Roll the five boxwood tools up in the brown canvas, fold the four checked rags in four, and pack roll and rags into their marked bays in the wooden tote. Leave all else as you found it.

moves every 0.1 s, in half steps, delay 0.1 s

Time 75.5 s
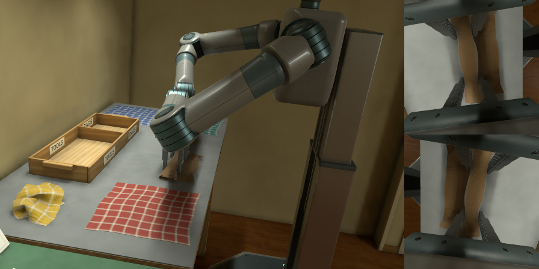C520 R493651595500600500401500513041e497549672 L488651563500600500599500486041e493580478

R501500501500500500497 L503498500500500500497
hold
R503500500500500500497 L503500500500500500497
hold
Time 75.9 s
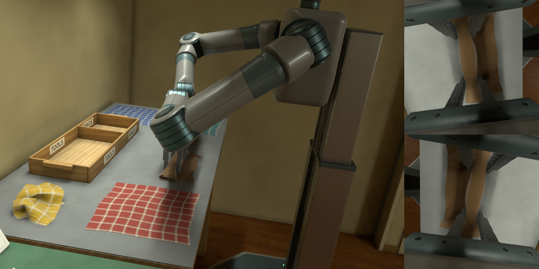C520 R493651595500600501401500513036e497549672 L488651563501600500599499486035e493580478

R503500500500500500497 L501500501500500500497
hold
R501500501500500500497 L501498501500500500497
hold
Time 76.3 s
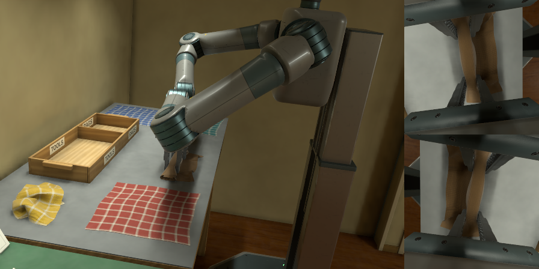C520 R493651595500600501401500513033e497549672 L489651563501600500599499486030e493580478

L501498499499500501497
hold
R503500500
L503500500500500500500
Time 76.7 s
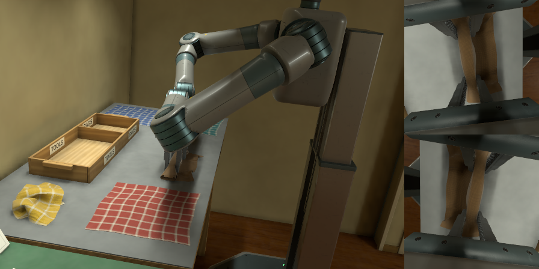C520 R493651595500600501401500513033e497549672 L488651563500600500599500487028e492580479

L503500500500500500497
hold
hold
R497480500 L497478500
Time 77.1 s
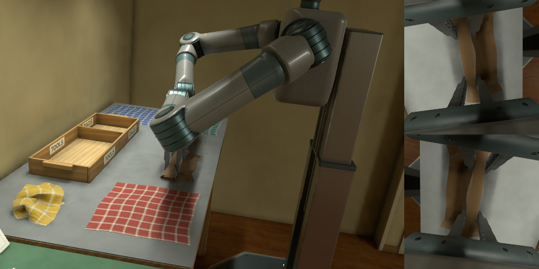C520 R493651595500600501401500513033e497549672 L489651563500600500599500487028e492580479

R490458502e493466504 L490458502
R480434503e490448507 L477432503500500500497
R468420505500500500497 L466420506500500500497
R452420507 L451420508
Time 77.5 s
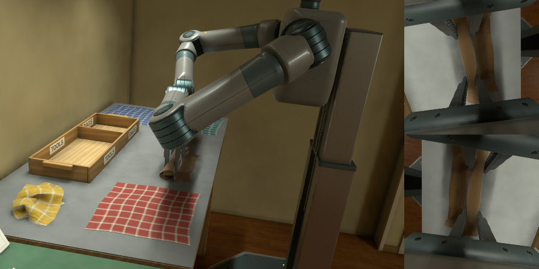C520 R492647595500600501401500513030e496546673 L487647563500600500599500487024e491578479

R437428509500500500497 L435428510500500500497
R422442512 L422442512
R418454511500500500497 L421456510500500500497
R439472509 L441472507
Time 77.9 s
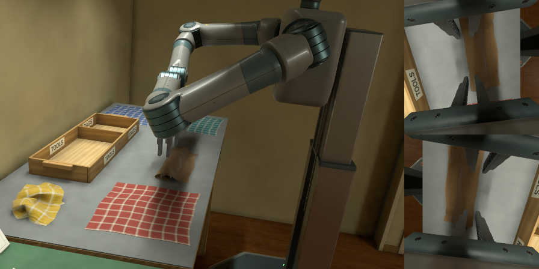C520 R483636597500600501401500513024e495537674 L479636564500600500599500486019e486571480

R466484504500500500497 L466484504500500500497
L487492502
R499496501499500501497 L497496500501500501497
hold
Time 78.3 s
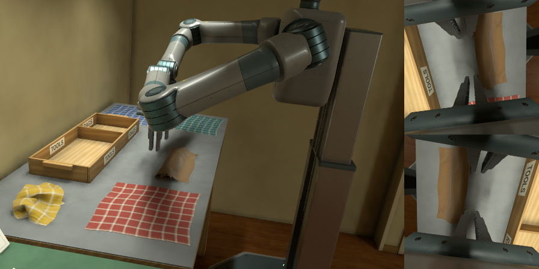C520 R475633598501600501401501513018e494535674 L471632565501600500599499486013e484568482

R501498501500500500497 L500498500499500501497
hold
R501500499500500500497 L501498501500500500497
hold
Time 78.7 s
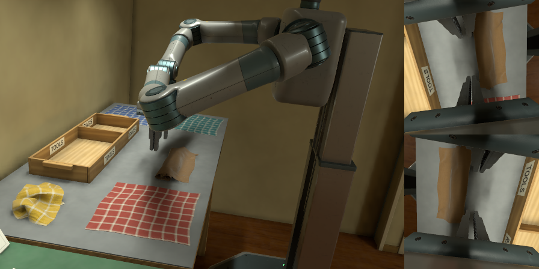C520 R475633598500600500401500513012e495535674 L471632565500600500599500486004e484568482

R503498500501500501497
hold
R503498500500500500500
hold
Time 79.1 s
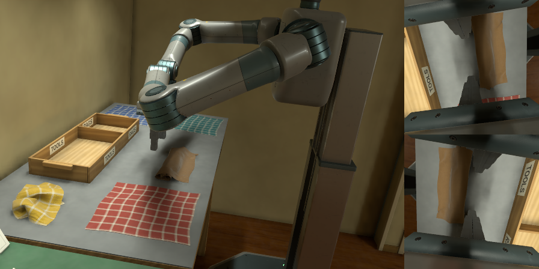C520 R475633598500600501401500513000e494535674 L471632565500600500599500486000e484568482

hold
hold
hold
R514504508500500500517 L511504488500500500517
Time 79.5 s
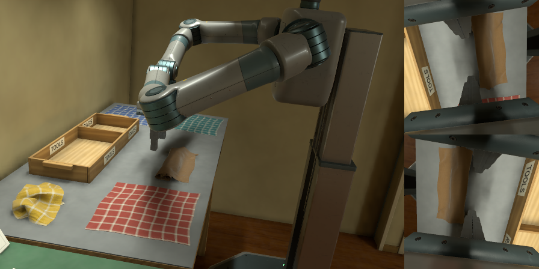C520 R475633597500600500401500513000e495535674 L471632565500600500599500486000e484568482

R527510518500500500540 L522510477500500500540
R543516530500500500534 L534516464499500501540
R553520537499500501527 L544520454499500501535
R560522541 L548522449
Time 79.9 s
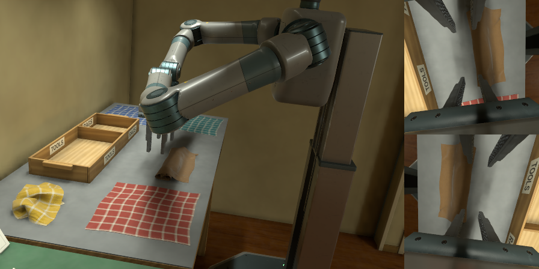C520 R479634600500600500401500513055e496536676 L473634562500600500599500487054e486569479

R562524542499500501517 L548526446500500500516
R558530538 L545534452
R550540534 L540544458
R536554523 L528554471
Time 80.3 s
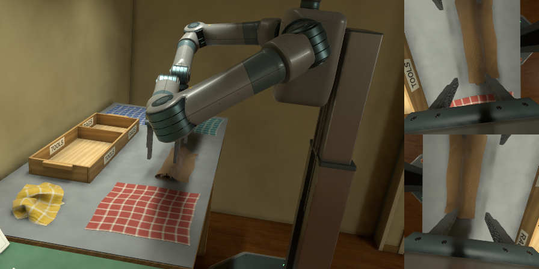C520 R487638606500600500401500513082e500538683 L480638554500600500599500486081e490571471

R522564515 L518564481
R510566507e506540494 L508564491
R504560504 L506560497
R503542500 L501542499
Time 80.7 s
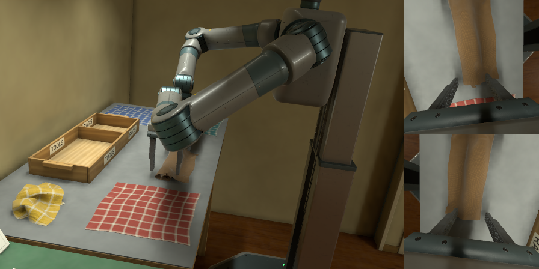C520 R491648609500600500401500513082e502544685 L483648551500600500599500487081e494575468

hold
hold
hold
hold
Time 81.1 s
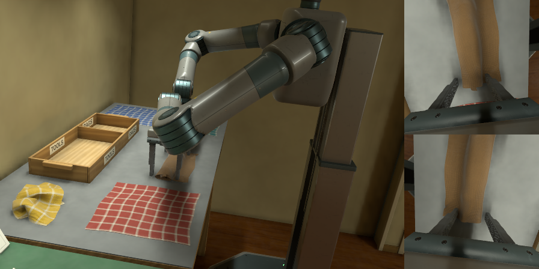C520 R491652609500600500401500513082e502547684 L483652551500600500599500486081e496577468

L501500501
R501500501500500500490 L501500501500500503490
hold
hold
L503500500500500500500
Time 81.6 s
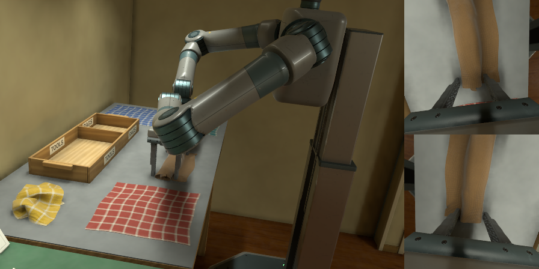C520 R491652609500600500401500513072e502547684 L483652551500600500599500486071e496577468

hold
R500500500500500500489 L501500501500500500490
hold
L500500500
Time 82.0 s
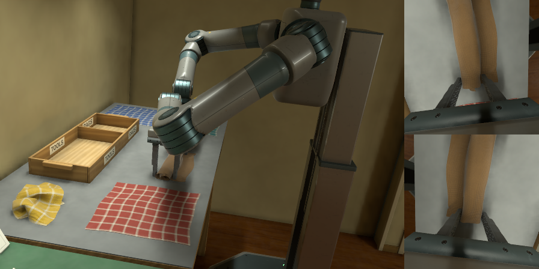C520 R491652609500600500401500513062e502547684 L483652551500600500599500486061e496577468

hold
hold
R503500500500500503490 L500500500501500501490
hold
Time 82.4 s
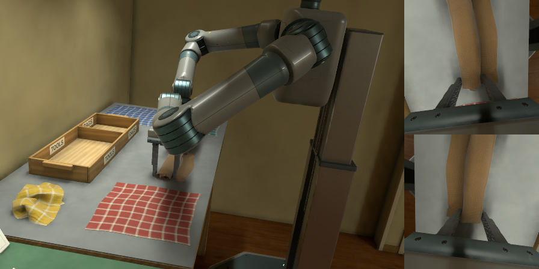C520 R491652609501600500401501513052e502547684 L483652551500600500599500486052e496577468

L500500500501500501497
hold
hold
R501500501500500500490 L501500501499500501490
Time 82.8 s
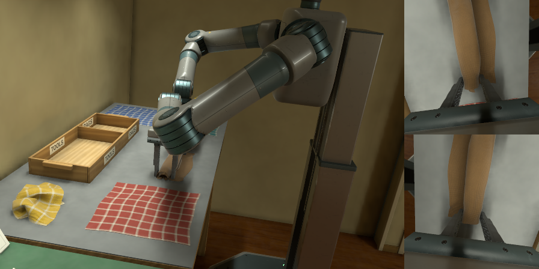C520 R491652609500600500401500513051e502547684 L483652551500600500599500486049e496577468

L501500501499500501490
hold
hold
hold
hold
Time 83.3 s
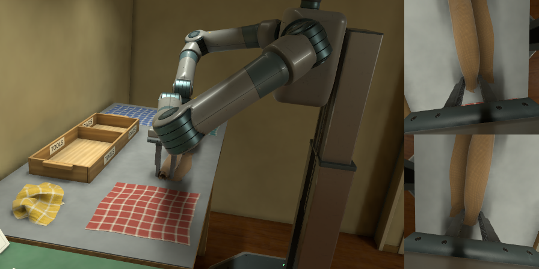C520 R491652609500600500401500513042e502547684 L483652551500600499599500486039e495577468

L501500499500500500503
hold
L501500499500500500497
hold
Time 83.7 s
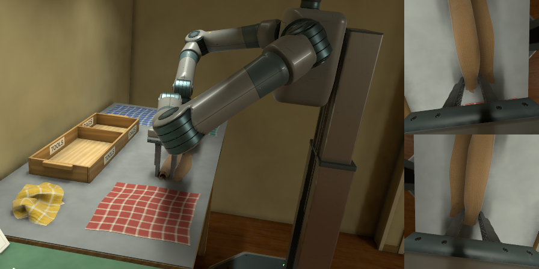C520 R491652609500600500401500513041e502547684 L483652551500600499599500486041e495577468

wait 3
R501500499
L501500501501500501503
hold
hold
L503500500500500500497
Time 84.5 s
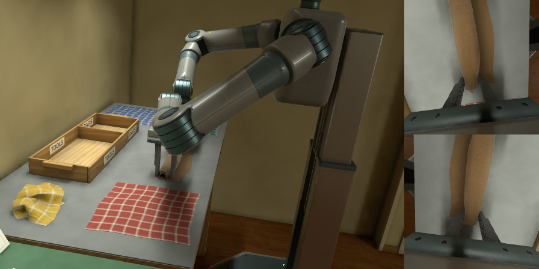C520 R491652609500600500401500513041e502547684 L483652551500600500599500486042e496577468

hold
hold
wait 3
L500500500500500500503
L500500500500500500503
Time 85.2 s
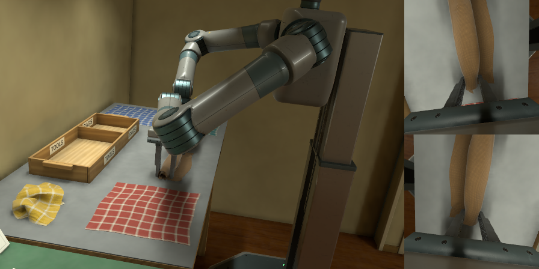C520 R491652609500600500401500513041e502547684 L483652551500600500599500486039e496577468

hold
L503500500500500503497
hold
hold
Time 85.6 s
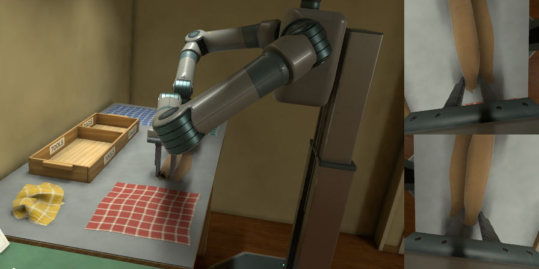C520 R491652609500600500401500513041e502547684 L483652551500600500599500486039e496577468

L503500500500500500500
hold
hold
L500500500500500500503
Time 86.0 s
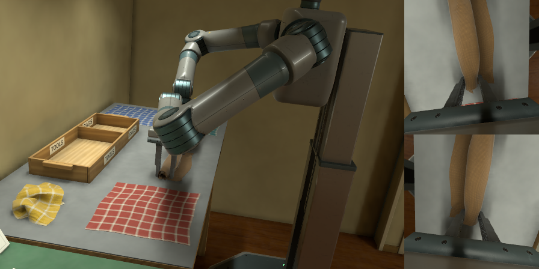C520 R491652609500600500401500513041e502547684 L483652551500600500599500486039e496577468

hold
hold
L503500500500500500497
hold
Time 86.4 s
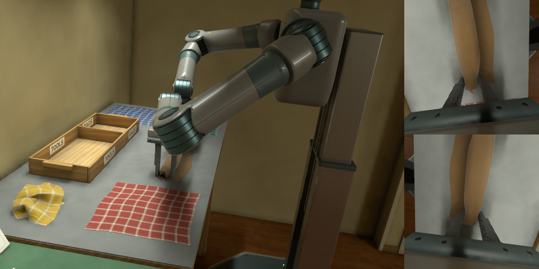C520 R491652609500600500401500513041e502547684 L483652551500600500599500486042e496577468

hold
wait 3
L500500500501500501503
hold
hold
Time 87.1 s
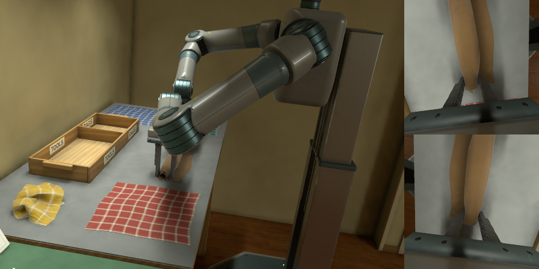C520 R491652609500600500401500513041e502547684 L483652551500600500599500486042e496577468

L503500500500500500497
hold
hold
hold
hold
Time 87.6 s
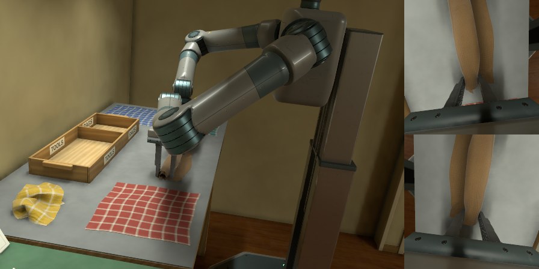C520 R491652609500600500401500513041e502547684 L483652551500600500599500486039e496577468

hold
R501500501500502500490 L500500500499500501490
L500500500499500501490
hold
R501500501499500501497
hold
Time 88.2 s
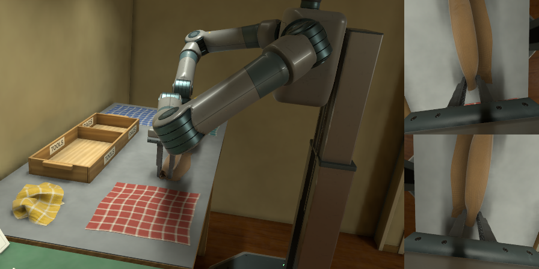C520 R491652609500600500401500514031e502547684 L483652551500600499599500486029e495577468

hold
L503500500501498501503
hold
R501500499500500500490 L503500500500500500490
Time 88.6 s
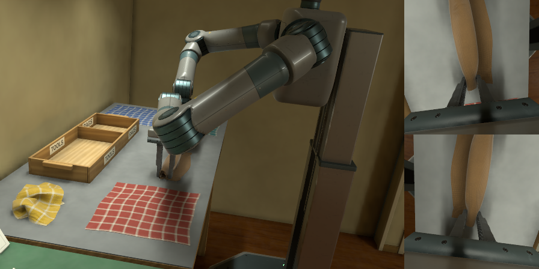C520 R491652609500600499401500514029e502547685 L483652551500600499599500486032e495577468

R501500499500500500490 L503500500500500500500
L501500501500500500497
hold
R503500500501500501491 L500500500500500500491
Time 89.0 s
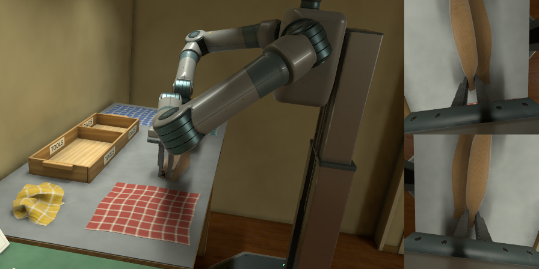C520 R491652609500600500401500514019e502547684 L483652551500600500599500486019e496577468

hold
R501500501
R501500501500500500500
hold
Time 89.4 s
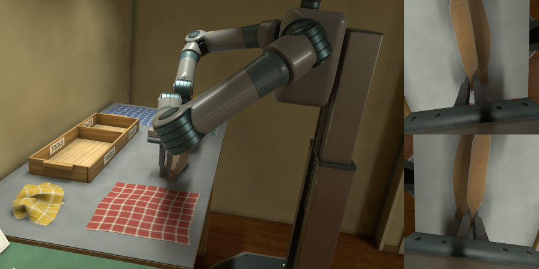C520 R491652608500600500401500514010e502547684 L483652551500600500599500486010e496577468

R501500501500500500495 L501500499500500500495
R501500501500500500495 L501500499500500500495
hold
hold
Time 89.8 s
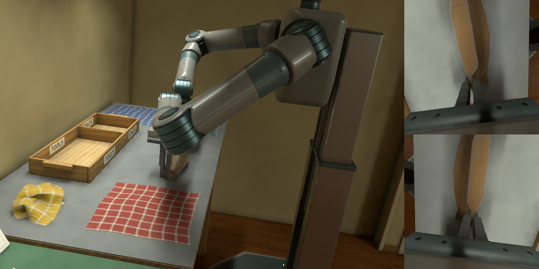C520 R491652609500600500401500514008e502547684 L483652551500600500599500486008e496577468

hold
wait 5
R500484500 L500484500
R496466502 L494466500
R487444502 L487444502
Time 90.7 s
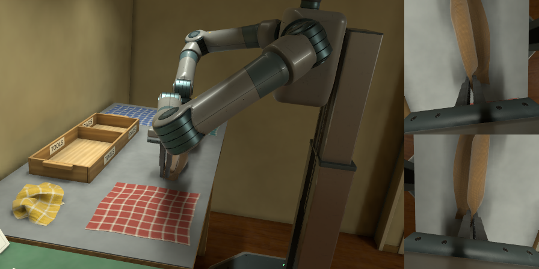C520 R491651609500600500401500514007e502547684 L483651551500600500599499486008e496577468

R477432503 L477430503
R465430505 L466430506
R452434507 L452434507
R439444509e490454496 L439446509
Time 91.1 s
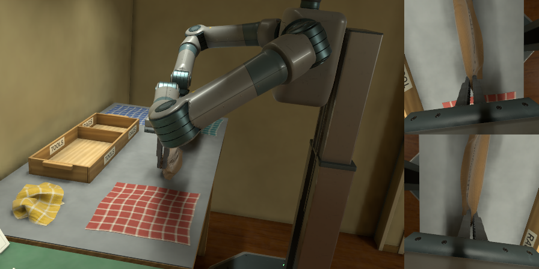C520 R487642609500600500401500514007e502542686 L479642552500600500599500486008e493573468

R431456509e490462493 L431456509
R425468509e490470490 L427468510
R421478510 L421476510
R420488512 L420486512
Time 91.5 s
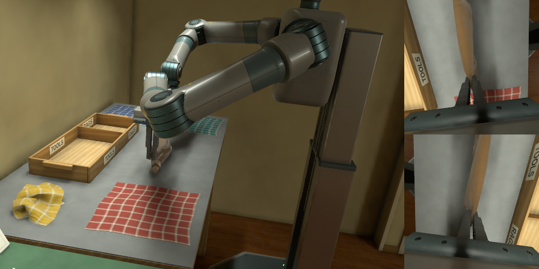C520 R478636610500600500401500514007e500535685 L470636553500600500599499486008e489568471

R420494512 L418494511
R418498511 L417498512500500503500
R418498511 L417500512
R417500512 L417498512
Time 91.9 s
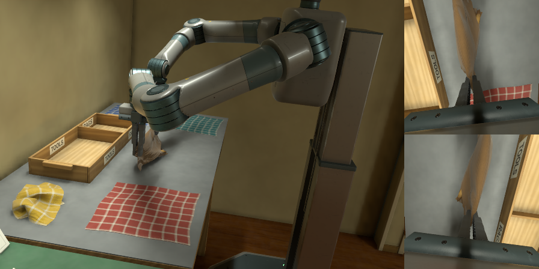C520 R464635612500600500401500514007e499534683 L456635555501600500599499486007e486565475

R420500512e484506468 L420498512
R425500512e485504469 L427498510
R435498510 L435500507
R455498507 L455498507
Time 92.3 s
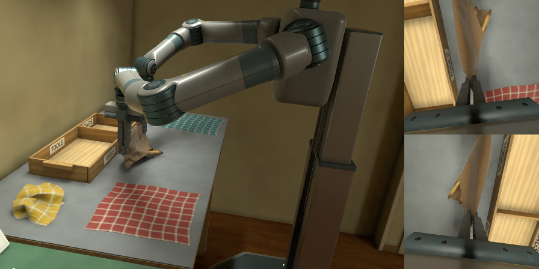C520 R453635614501600500401501514007e497535679 L445635556500600500599500486007e483564480

hold
hold
hold
hold
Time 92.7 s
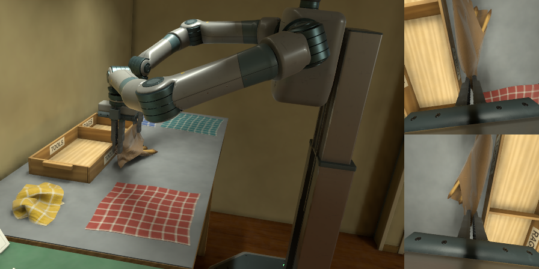C520 R447635615500600500401500514007e496535677 L439635557500600500599500486007e482563483

L501498499
hold
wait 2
R501488493 L503500497
R501478484 L504502496
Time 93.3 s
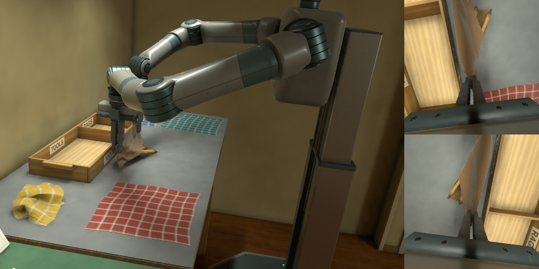C520 R447635615500600500401500514007e496535677 L439635557500600500599500486007e482563483

R501464476 L504504493
R501456470 L504504490
R502452466 L504504490
R502450466 L504504490
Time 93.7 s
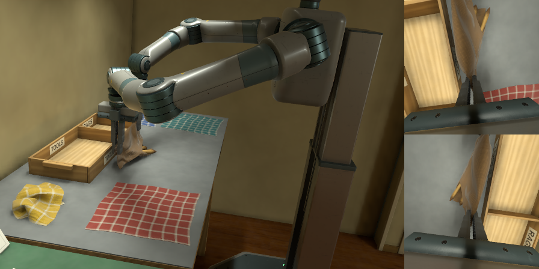C520 R447631612500600500401500514007e495533676 L439636556500600500599500486007e482563483

R502450466 L505504489
R501450465 L504504487
R501450465e488474475 L504502484
R500450462e487472471 L504502482e501496490
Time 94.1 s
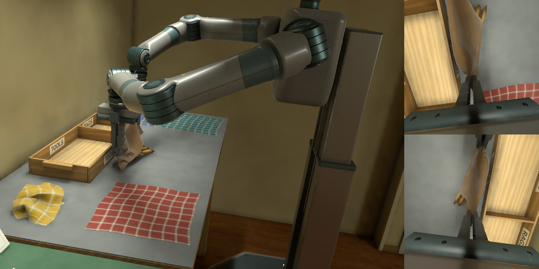C520 R447625607500600500401500514007e494530673 L440636555500600500599500486007e483563481

R502452460 L504498479
R503456459 L504496476
R503458456 L505494474
R503460456 L505494472
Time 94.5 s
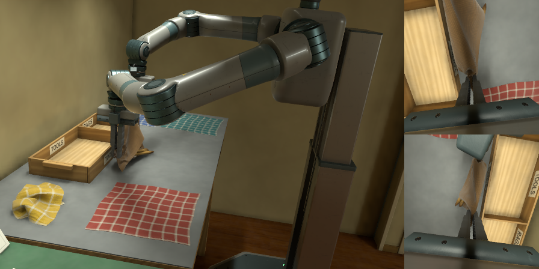C520 R447617601500600500401500514007e492525669 L440637552500600500599500486007e483563478

R503462453 L505492469
R503462453 L505488466
R504464452 L503488465
R503464453 L503486462
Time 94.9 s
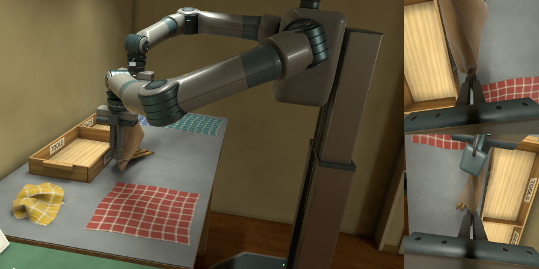C520 R447612594500600500401500514007e490522664 L440636547500600500599500486007e484562474

R505468455 L505488466
R503472462e491484463 L505488472
R504480473 L505492480
hold
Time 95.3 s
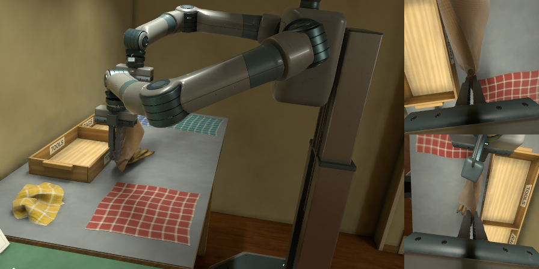C520 R447607587500600500401500514007e489520659 L441635542499600500599501486007e486561470

hold
hold
hold
hold
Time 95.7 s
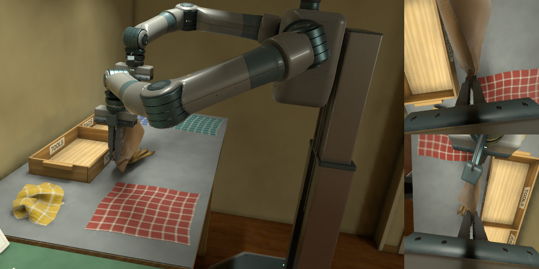C520 R447605585500600500401500514007e488519657 L441634540500600500599500486007e486561468

hold
hold
hold
hold
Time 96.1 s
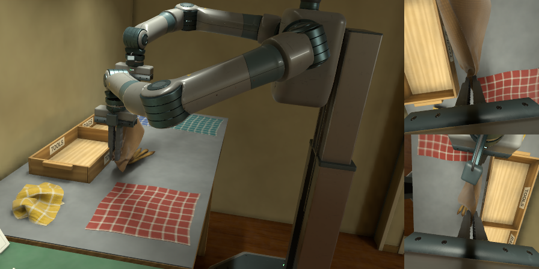C520 R447605585500600500401500514007e488519657 L441634540500600500599500486007e486561468

hold
hold
hold
hold
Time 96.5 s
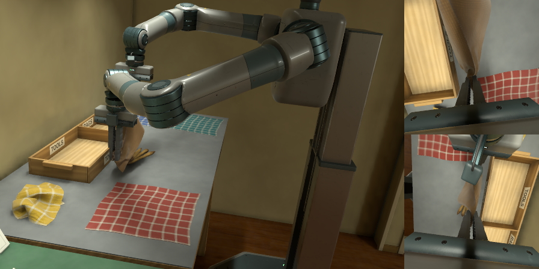C520 R447605585500600500401500514007e488519657 L441634540500600500599500486007e486561468

hold
hold
hold
hold
hold
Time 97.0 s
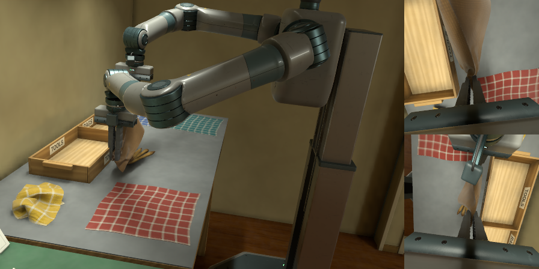C520 R447606585500600500401500514007e488519657 L441634540500600500599500486007e486561468

hold
hold
hold
hold
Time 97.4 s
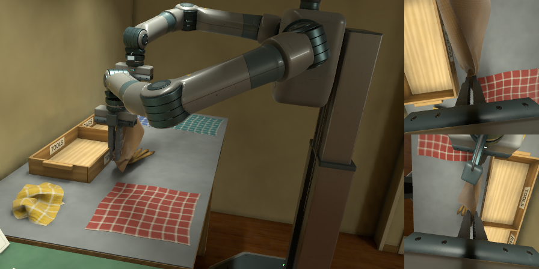C520 R447606585500600500401500514007e488519657 L441634540500600500599500486007e486561468

hold
hold
hold
hold
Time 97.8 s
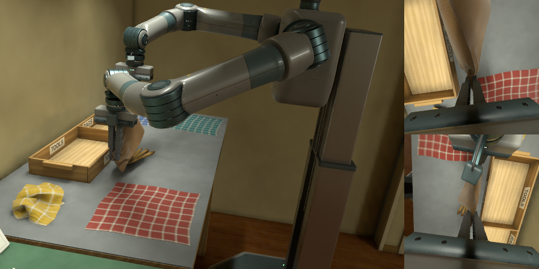C520 R447606585500600500401500514007e488519657 L441634540500600500599500486007e486561468

R498494490 L498492490
R495490479 L494486478
R492486462 L489480462
R490484452 L487476452
